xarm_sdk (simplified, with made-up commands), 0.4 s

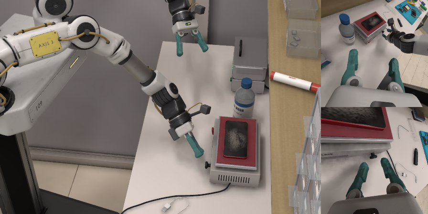R 546 68 61, 66 -36 -66, 17 -78 60, 29. L 442 319 226, 51 -61 -60, -71 -70 11, 72. Camera 834 -972 1198, -27 69 -67, 94 35 -1
right.set_servo_cartesian([546.4, 67.9, 61.4, 137.3, -27.0, 35.3])
right.set_gripper_position(345)
left.set_servo_cartesian([442.0, 319.4, 226.0, 169.5, -52.3, -36.9])
left.set_gripper_position(850)

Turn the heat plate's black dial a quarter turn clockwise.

right.set_servo_cartesian([545.7, 67.5, 62.3, 137.3, -27.0, 35.3])
left.set_servo_cartesian([442.6, 317.9, 226.8, 169.5, -52.3, -36.9])
